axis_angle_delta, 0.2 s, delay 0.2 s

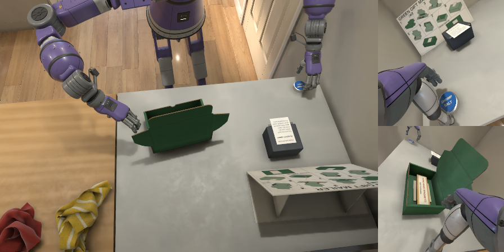R 430 -325 152, -1 -1 -100, 55 83 -1, 96, tips 15 -12 123, 21 106 124, 4 106 125, -12 107 121. L 371 459 63, 0 -1 -100, -100 9 0, 78, tips 15 0 124, 21 -93 125, 4 -93 125, -12 -93 122. Base. Camera 951 -199 1030, -44 11 -89, 24 97 -1

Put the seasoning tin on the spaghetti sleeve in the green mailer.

right position: 0.0 0.0 0.0; thumb: 0.0 0.0 0.0; index: 0.0 0.0 0.0; middle: 0.0 0.0 0.0; ring: 0.0 0.0 0.0
left position: -0.1 0.1 -0.3; rotation: 0.98 0.15 0.14 0.2; gripper: 7.8; thumb: 0.0 0.0 0.0; index: 0.0 0.0 0.0; middle: 0.0 0.0 0.0; ring: 0.0 0.0 0.0
